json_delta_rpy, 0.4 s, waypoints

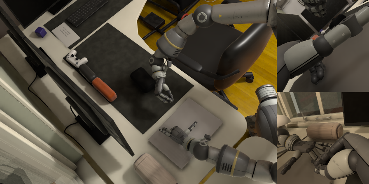R 689 -103 113, -56 61 -56, 67 73 12, 0, tips 12 35 104, 18 42 106, 3 41 105, -10 42 102, -23 44 92. L 699 19 7, 33 -39 -86, -55 67 -51, 0, tips 104 -16 34, 15 -29 78, 4 -28 77, -14 -91 103, -35 -102 73. Camera 686 522 1252, 11 -52 -85, -98 8 -18

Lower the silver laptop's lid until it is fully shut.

{"right": {"position": {"x": 3.6, "y": -0.3, "z": -5.0}, "rotation": {"roll": 0.0, "pitch": 0.2, "yaw": 0.0}, "thumb": {"thumb_x": 1.0, "thumb_y": 3.9, "thumb_z": -1.3}, "index": {"index_x": -0.4, "index_y": -2.6, "index_z": -0.5}, "middle": {"middle_x": 0.2, "middle_y": 0.2, "middle_z": -0.5}, "ring": {"ring_x": -0.1, "ring_y": 0.2, "ring_z": 0.1}, "little": {"little_x": -0.3, "little_y": 0.0, "little_z": 0.0}}, "left": {"position": {"x": -2.7, "y": -1.2, "z": -17.7}, "rotation": {"roll": 0.5, "pitch": 1.0, "yaw": -0.1}, "grip": 0.02, "thumb": {"thumb_x": 0.3, "thumb_y": 0.1, "thumb_z": 0.1}, "index": {"index_x": 0.4, "index_y": 5.8, "index_z": -2.1}, "middle": {"middle_x": 0.7, "middle_y": -7.3, "middle_z": 8.6}, "ring": {"ring_x": -0.1, "ring_y": 0.1, "ring_z": 0.0}, "little": {"little_x": -0.1, "little_y": -0.1, "little_z": 0.0}}}
